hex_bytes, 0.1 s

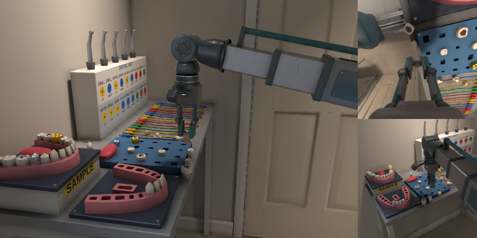R 21 277 778, 0 100 0, -93 0 37, 20. Base. Camera 1241, 0 30 96, 100 1 0

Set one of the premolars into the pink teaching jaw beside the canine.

9467E57F88017FB936CE5800800800
